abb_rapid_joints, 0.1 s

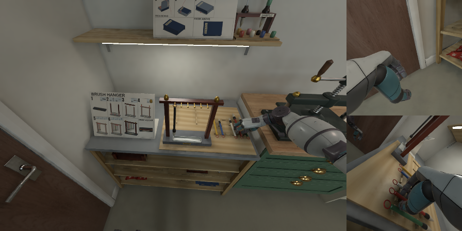R joints 46 57 -44 67 115 -62 -102, 687 -478 834, 27 10 -96, 15 98 15, 17, tips 22 39 154, 30 77 155, 6 77 155. L joints -6 24 -43 67 -42 -61 155, 215 324 365, 25 1 -97, -25 -97 -7, 40, tips 21 -27 153, 30 -88 154, 6 -88 155. Torso joints 553. Base. Camera 131 -3 1537, 72 -2 -70, -3 -100 0
T_ROB_R: MoveAbsJ [45.7,56.8,-44.2,67.2,115.3,-61.5,-102.0], vmax, fine, tool0;
T_ROB_R: g_MoveTo 17.4;
T_ROB_R: Set_thumb [21.6,39.3,153.6];
T_ROB_R: Set_index [30.1,76.9,154.8];
T_ROB_R: Set_middle [5.7,77.3,154.7];
T_ROB_L: MoveAbsJ [-5.9,23.6,-42.9,67.4,-42.0,-61.2,155.1], vmax, fine, tool0;
T_ROB_L: g_MoveTo 40.4;
T_ROB_L: Set_thumb [21.5,-27.4,153.4];
T_ROB_L: Set_index [29.7,-88.5,154.4];
T_ROB_L: Set_middle [6.0,-87.9,154.9];
Set_torso [553.5];
Set_base [0.0,0.0,0.0];

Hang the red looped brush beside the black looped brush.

T_ROB_R: MoveAbsJ [45.6,56.7,-44.3,67.1,115.2,-61.4,-102.2], vmax, fine, tool0;
T_ROB_R: g_MoveTo 17.6;
T_ROB_R: Set_thumb [21.8,39.0,153.7];
T_ROB_L: g_MoveTo 40.3;
T_ROB_L: Set_thumb [21.6,-27.3,153.5];
T_ROB_L: Set_index [29.7,-88.0,154.6];
T_ROB_L: Set_middle [5.9,-88.2,154.5];
Set_base [0.0,0.1,0.0];
